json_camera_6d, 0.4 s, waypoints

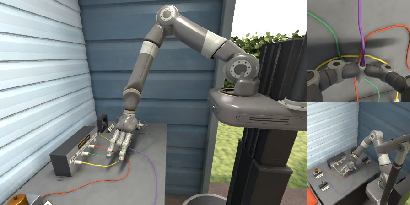R -153 236 723, -16 98 13, -22 9 -97, 6, tips 0 -11 157, 30 103 173, 0 19 158, -30 103 172. Base. Camera 509, -2 -95 -31
{"arm": {"position": [-0.153, 0.236, 0.723], "rotation": [0.963, 0.180, -0.200, -0.219, 0.090, -0.972], "gripper": 0.006, "thumb": [0.000, -0.011, 0.157], "index": [0.030, 0.103, 0.173], "middle": [0.000, 0.019, 0.158], "ring": [-0.030, 0.103, 0.172]}, "base": [0.000, 0.000, 0.000]}

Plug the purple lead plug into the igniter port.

{"arm": {"position": [-0.207, 0.223, 0.763], "rotation": [0.972, 0.153, -0.176, -0.155, -0.140, -0.978], "gripper": 0.000, "thumb": [0.000, 0.004, 0.147], "index": [0.030, 0.095, 0.177], "middle": [0.000, -0.006, 0.143], "ring": [-0.030, 0.097, 0.175]}, "base": [0.000, 0.000, 0.000]}
